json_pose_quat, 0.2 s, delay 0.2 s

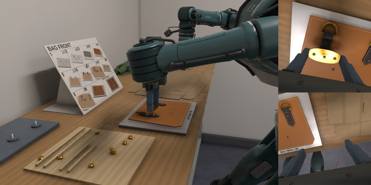R 338 -270 167, 0 0 -100, 0 -100 0, 92. L 412 -20 66, 0 1 -100, -1 -100 -1, 70. Base. Camera 188 841 371, 29 -91 -28, -95 -30 -1
{"right": {"position": [0.338, -0.270, 0.167], "rotation": [0.001, -1.000, 0.000, -0.001], "gripper": 0.092}, "left": {"position": [0.412, -0.020, 0.066], "rotation": [0.003, -1.000, 0.003, -0.002], "gripper": 0.070}, "base": [0.000, 0.000, 0.000]}

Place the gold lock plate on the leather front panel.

{"left": {"position": [0.359, -0.077, 0.061], "rotation": [0.002, -1.000, 0.004, -0.001], "gripper": 0.057}}
